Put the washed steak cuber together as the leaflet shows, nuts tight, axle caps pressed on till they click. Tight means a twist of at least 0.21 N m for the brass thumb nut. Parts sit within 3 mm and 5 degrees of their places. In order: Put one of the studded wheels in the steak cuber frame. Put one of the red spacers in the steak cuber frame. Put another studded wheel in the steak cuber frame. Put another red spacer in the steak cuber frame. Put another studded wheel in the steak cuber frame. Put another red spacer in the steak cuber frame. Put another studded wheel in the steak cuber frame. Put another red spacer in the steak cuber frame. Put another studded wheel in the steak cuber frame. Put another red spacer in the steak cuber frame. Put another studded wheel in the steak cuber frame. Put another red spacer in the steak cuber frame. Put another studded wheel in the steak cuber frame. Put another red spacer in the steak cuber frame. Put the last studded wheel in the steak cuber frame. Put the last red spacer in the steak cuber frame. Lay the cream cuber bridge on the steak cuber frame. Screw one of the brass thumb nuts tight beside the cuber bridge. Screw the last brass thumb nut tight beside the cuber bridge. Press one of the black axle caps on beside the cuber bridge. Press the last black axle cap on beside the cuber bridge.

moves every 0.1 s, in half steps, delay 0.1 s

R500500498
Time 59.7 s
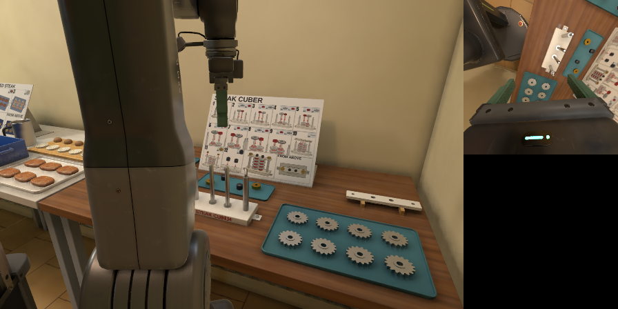C522 R490536401500600500495500600110e475452313

B500500503
B500501510
B499502519
B499502529
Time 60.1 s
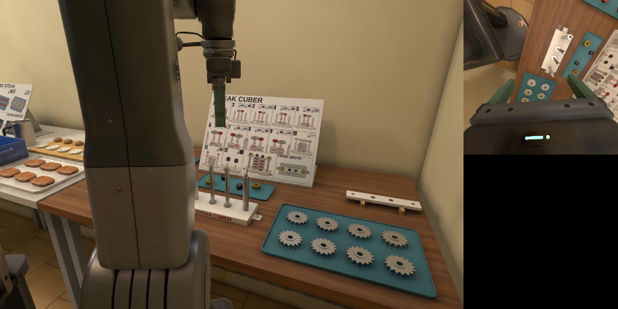C522 R487536402500600500492500600110e475452314

B499503539
B499504548
B498505556
B497505562
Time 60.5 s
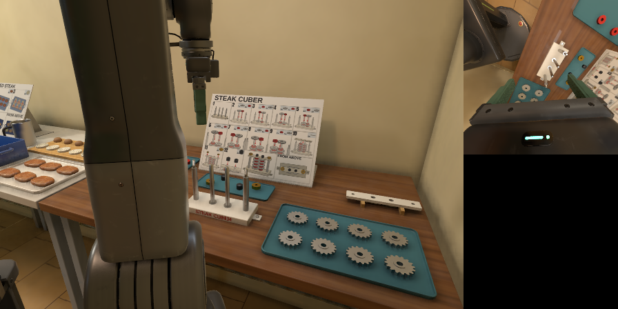C522 R472536406500600500478500598110e472452317

B497505568
B498506573
R502498498 B498506577
B497506579
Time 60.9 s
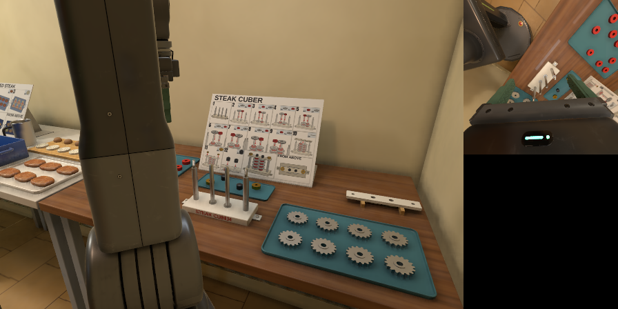C522 R448536409500600500458500591110e468452322

B497507580
B497507580
B497506579
B497506576
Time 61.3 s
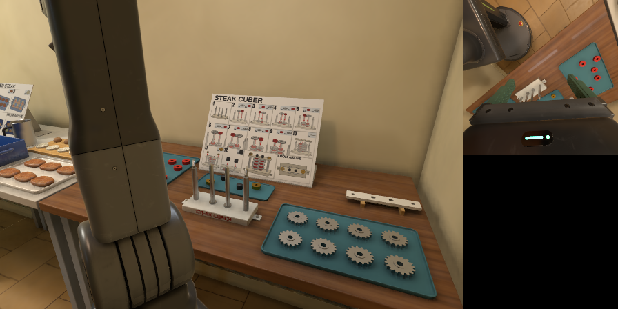C522 R421536405500600500437500578110e462452325

B498506572
B498505567
B498505561
B498505554
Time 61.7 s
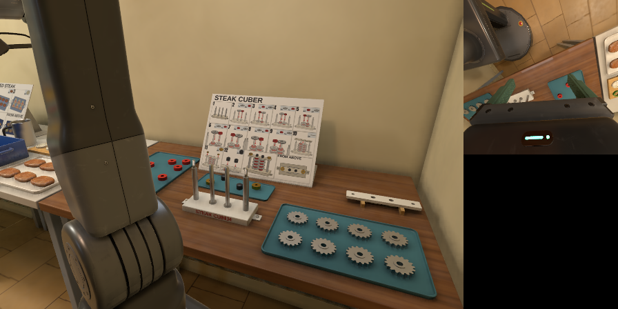C522 R400536397500600500422500563110e456452327

B498504546
B499503537
B499502528
B499501518
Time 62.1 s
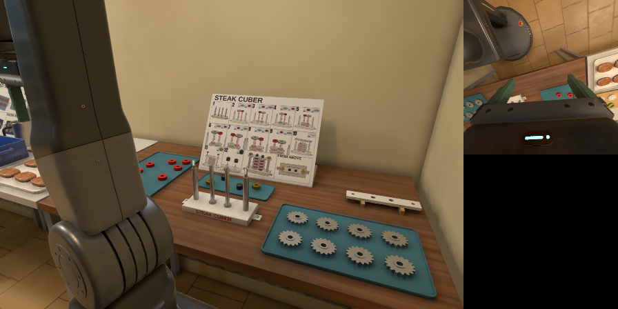C522 R389536390500600500416500554110e452452328

B500501508
hold
hold
hold
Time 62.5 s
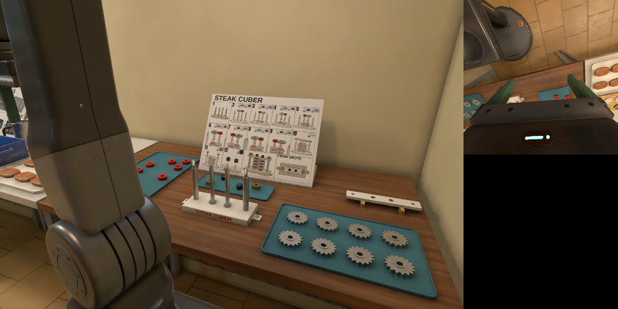C522 R388536390500600500415500552110e452452328

hold
R520506501498500502460
R540512503497498504460
R568520503495496503460
R589526503491496505462
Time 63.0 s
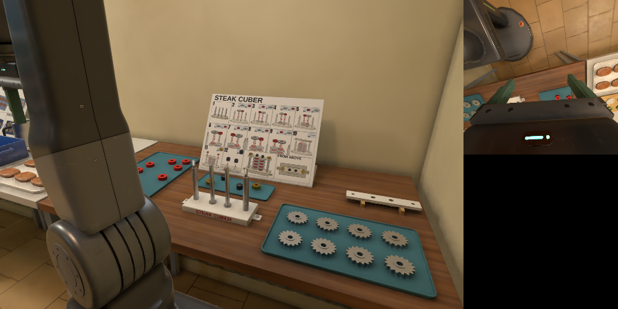C522 R393538390498600498414499551093e456452326

R599530504491496507500
R603532505491494505500
R603532505491494503500
R602530507489494504500
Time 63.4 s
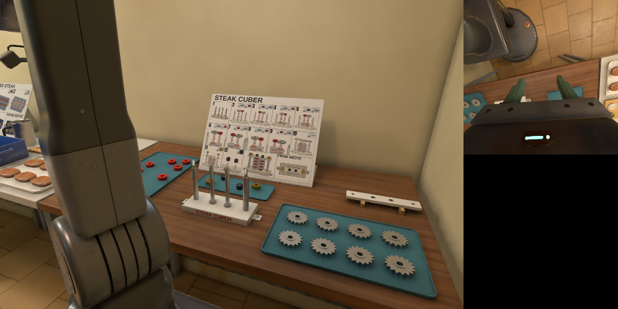C522 R415545391494599491412499548066e460452320

R603530505489494504500
R603532505491496503500
R603532505491496503500
R602532507489494502500
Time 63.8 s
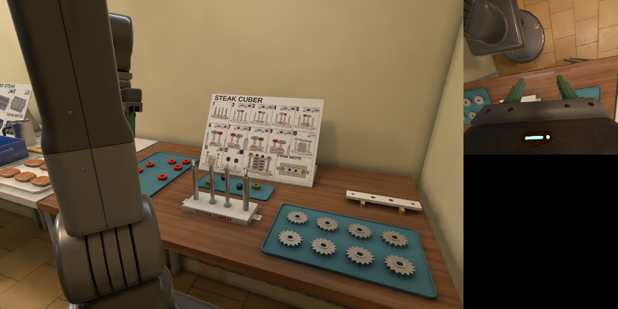C522 R437552392491598484411499545066e458452321

R602532507489494502500
R603532505489494502500
R603532505489494502500
R603532505489494502500
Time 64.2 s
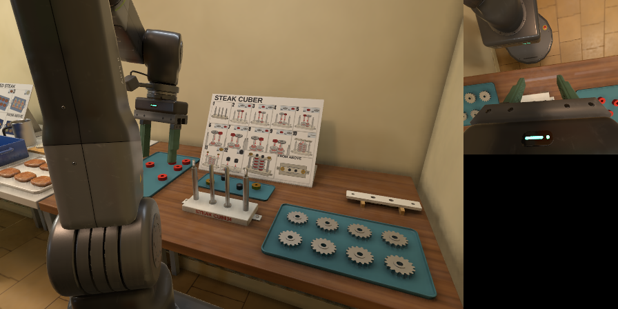C522 R459559393488596476409499541066e456452332

R603532505489494502500
R603532505489494502500
R604532507490494500500
R602532507490494500500
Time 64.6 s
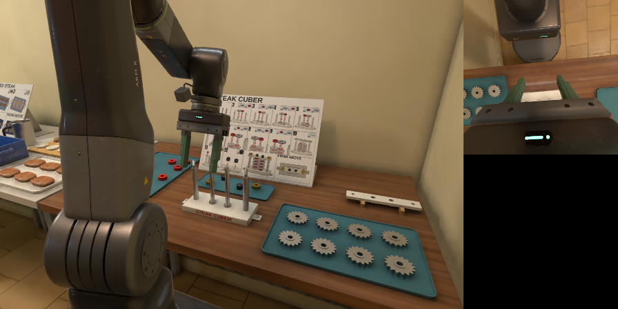C522 R481566394486594468407499538066e461454348

R602532507489494502500
R603532505489494502500
R602536509489494502500
R599540513490494500500
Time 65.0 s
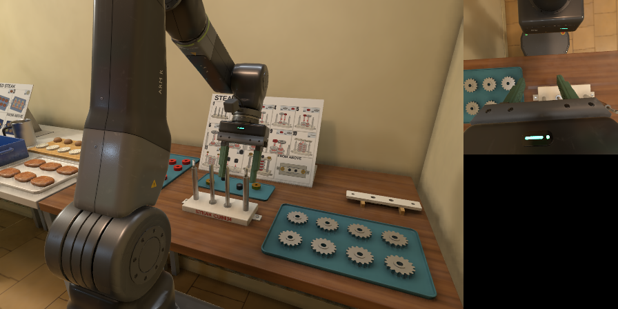C522 R503573395485590460406499534066e473460364

R594546518490494500500
R590550521489494502500
R582558528488494502500
R576564533488494500500
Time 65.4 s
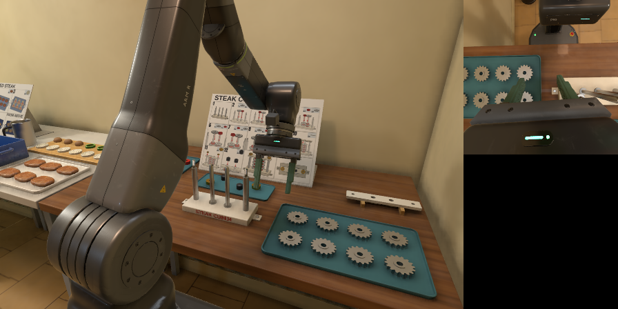C522 R523583399484587453405499530066e488472380

R563566533490494500500
R552564527492494501500
R533550520494496501500
R518532511496498499500
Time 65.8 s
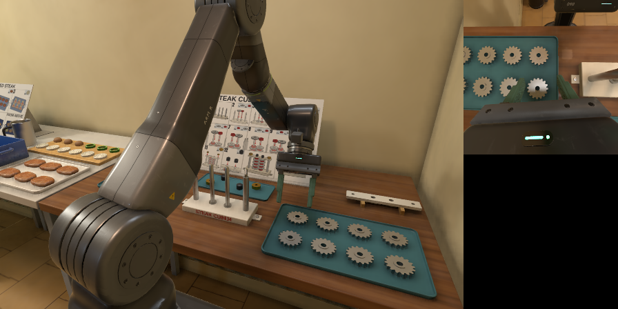C522 R536597405484582445404499527066e498486392

R508514503
hold
hold
hold
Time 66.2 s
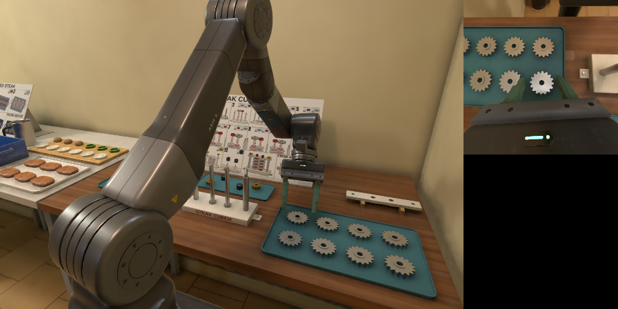C522 R538600407485582444403500526066e499488393

hold
R498498500
R496498499
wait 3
R498510500
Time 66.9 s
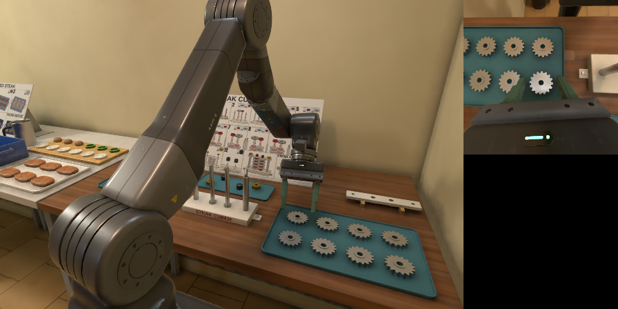C522 R538600407485582444403500526066e499487393

R498522500
R498526498500498500500
R498522498
R498512500
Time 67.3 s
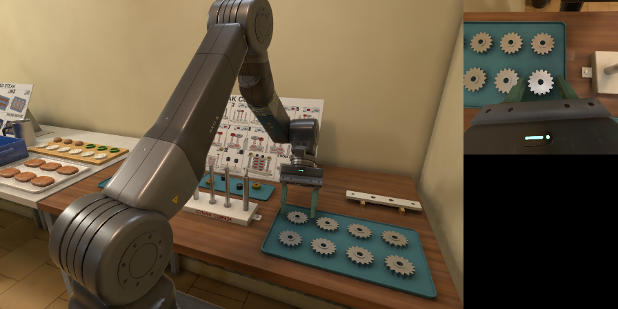C522 R537605407485582444403500525066e500490395

hold
hold
R498498498500500500477
hold
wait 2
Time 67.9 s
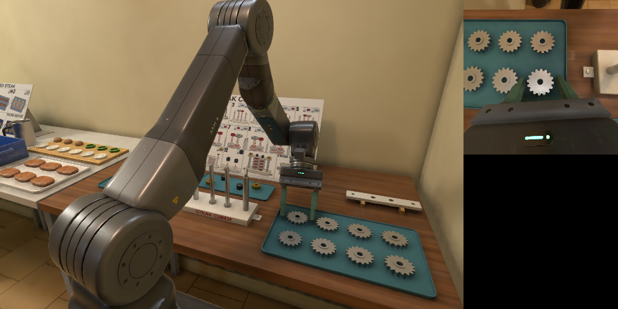C522 R537606407485582444403500525064e500490396

hold
hold
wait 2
R498480500
R496460499
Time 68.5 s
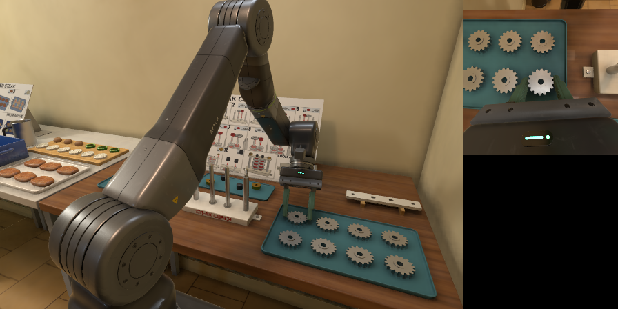C522 R537604407485582444403500525052e499490395

R488432502
R475412506
R458406511
R443410513
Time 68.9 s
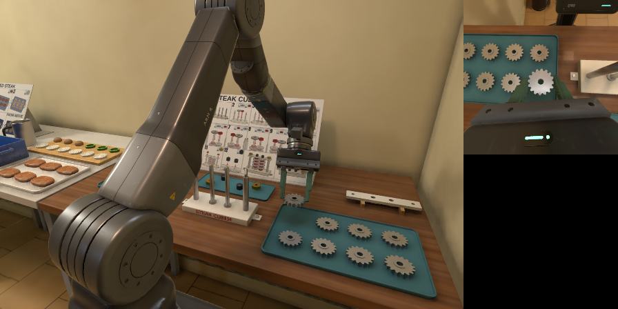C522 R532587408486582445403500525052e492480389

R437414514
R437416514
R428426516
R420436519
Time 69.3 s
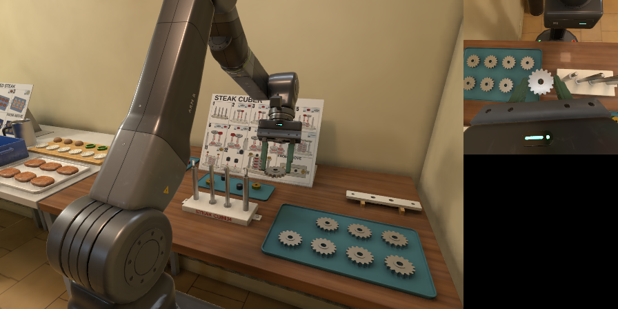C522 R518569412486582445403500525052e481471382

R409454521
R403470524
R400486526
R401500524
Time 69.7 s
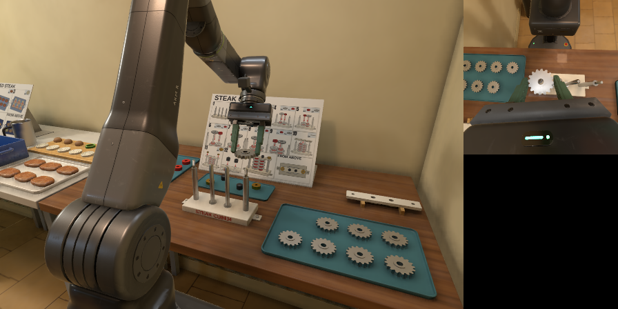C522 R498562417486582444403501525052e470467379

R407514521
R422524519
R449528514
R475524506
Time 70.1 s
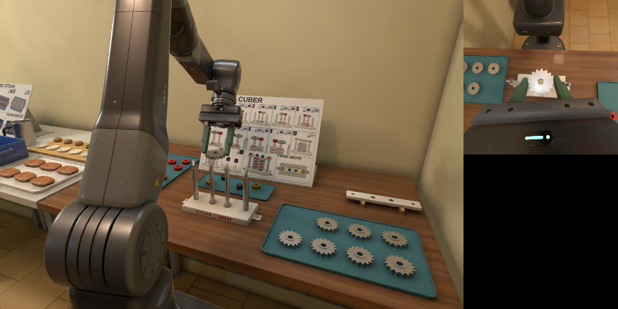C522 R481567422486582444403501525052e463468382

R490514500
R498504498
hold
hold
hold
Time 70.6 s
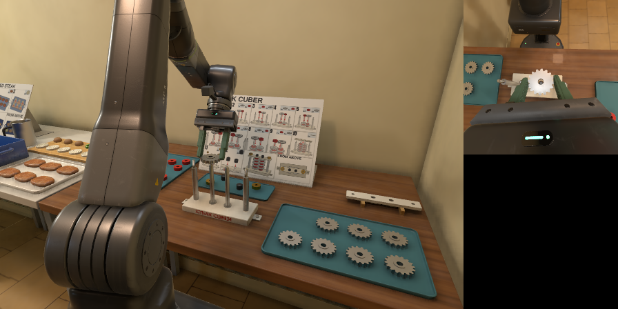C522 R480569422485582444403500525052e463468382

hold
hold
R503498496
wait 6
R498510500
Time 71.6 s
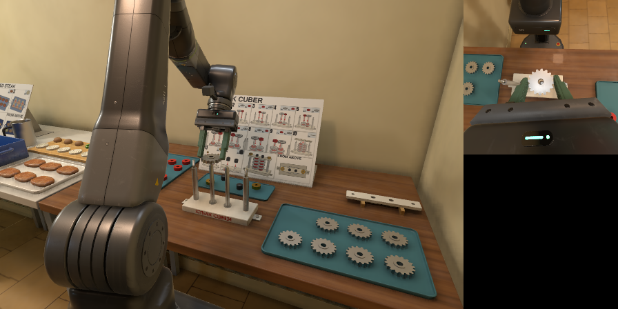C522 R480569422486582444403500525052e463468382

R498522500502502500500
R498528500
R500530498
R500546500
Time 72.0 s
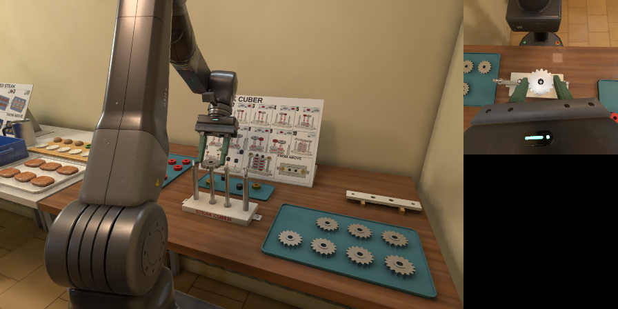C522 R480575422485582445403500526052e464470385

R500560500
R500568498
R500568498
R500566498
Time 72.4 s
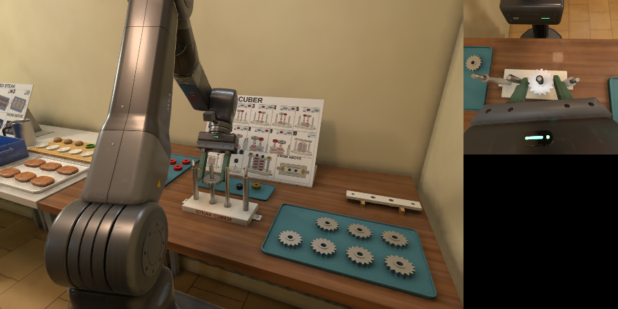C522 R480589422485582445403500526052e465476393

R500562498
R500550500
R500532498500500500510
R500514498500500500506
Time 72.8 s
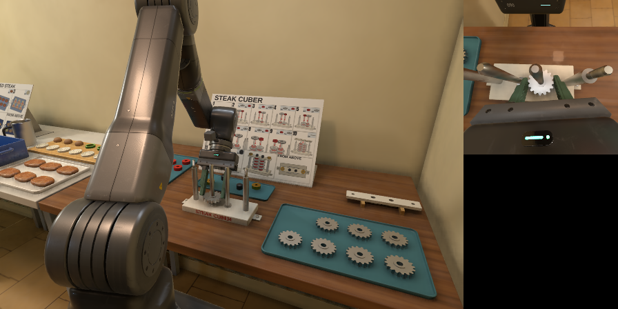C522 R480600422485582444403500526052e465481399

hold
hold
R500498498
hold
